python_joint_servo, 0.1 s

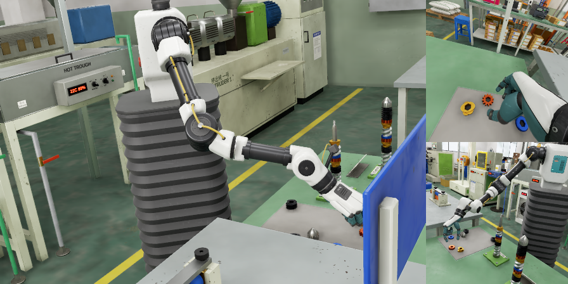R joints 7 39 65 31 -36 49, 467 -575 52, 30 25 -92, 63 -78 -1, 30, tips 14 15 124, 15 78 125, 6 43 74, -10 40 67, -21 39 59. Torso joints 410. Base. Camera 38 -1714 728, 4 94 -33, 99 -8 -11
arm.servo_j([0.122, 0.684, 1.141, 0.533, -0.621, 0.852])
arm.gripper.move(0.030)
arm.move_thumb(0.014, 0.015, 0.124)
arm.move_index(0.015, 0.078, 0.125)
arm.move_middle(0.006, 0.043, 0.074)
arm.move_ring(-0.010, 0.040, 0.067)
arm.move_little(-0.021, 0.039, 0.059)
torso.move(0.410)
base.move(0.000, 0.000, 0.000)

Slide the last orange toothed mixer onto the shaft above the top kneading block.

arm.servo_j([0.130, 0.677, 1.119, 0.512, -0.606, 0.863])
arm.move_ring(-0.010, 0.040, 0.066)
arm.move_little(-0.021, 0.039, 0.060)
